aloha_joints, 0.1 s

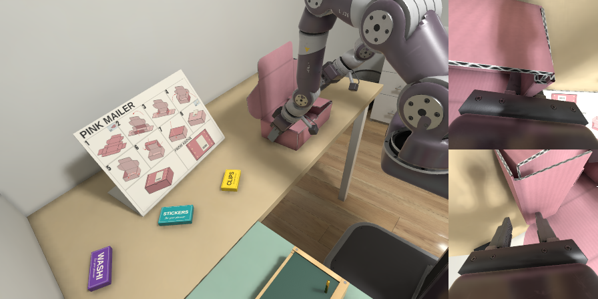R joints 3 31 31 114 -32 -40 35, 487 -135 91, 62 31 -72, -4 93 37, 50. L joints -16 47 18 111 27 -26 -10, 485 110 26, 50 7 -86, -4 100 5, 15. Torso joints 696. Base. Camera 12 692 605, 62 -46 -64, -68 -72 -15
[-0.286, 0.814, 0.312, 1.942, 0.474, -0.460, -0.170, 0.16, 0.050, 0.542, 0.536, 1.997, -0.553, -0.703, 0.609, 0.53, 0.696, 0.000, 0.000, 0.000]

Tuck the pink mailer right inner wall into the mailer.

[-0.298, 0.841, 0.319, 1.931, 0.502, -0.501, -0.186, 0.10, -0.075, 0.530, 0.550, 1.970, -0.343, -0.631, 0.490, 0.46, 0.695, 0.000, 0.000, 0.000]
